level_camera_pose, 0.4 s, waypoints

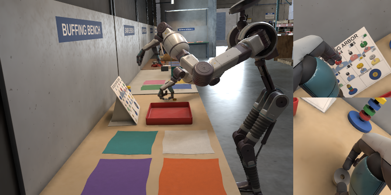R 136 564 2153, 0 100 0, -100 0 9, 18, tips 24 31 134, 26 83 135, 9 56 78. L 10 210 1861, 0 100 0, 100 0 -9, 119, tips 22 14 152, 30 -130 154, 6 -130 154. Base. Camera 586, -1 24 97, 100 5 0
R534641788500600500400500509018t500500500i500500500m500500500 L503553715500600500600500491119t500500500i500500500m500500500 B500500500

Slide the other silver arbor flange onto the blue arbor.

R546641796501600500400501509003t500508497i501491496
